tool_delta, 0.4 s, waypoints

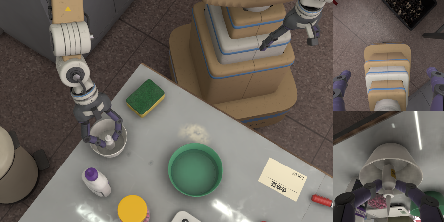R -139 1029 337, 26 87 -42, 85 0 52, 19, tips 0 -18 145, 0 18 146. L 348 982 603, 0 100 0, -98 0 -20, 126, tips 0 75 146, 0 -74 147. Camera 1089, 1 93 38, 100 -1 0

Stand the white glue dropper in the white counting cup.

R507500512500500500485t500512495i500482493 L500500500500500500500
